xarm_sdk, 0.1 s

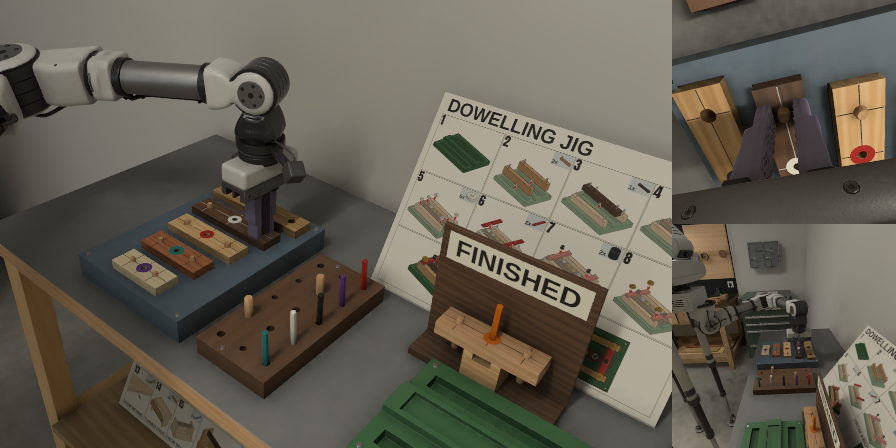R 692 -158 35, 0 1 -100, -99 12 0, 16. Base. Camera 44 -669 571, 73 43 -54, 53 -84 5
arm.set_servo_cartesian([692.0, -157.8, 35.3, 179.7, 0.3, -96.6])
arm.set_gripper_position(126)
base.move(0.0, 0.0, 0.0)

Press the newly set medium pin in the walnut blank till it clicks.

arm.set_servo_cartesian([691.8, -158.7, 44.3, 179.8, 0.3, -96.6])
base.move(0.0, 0.1, 0.0)
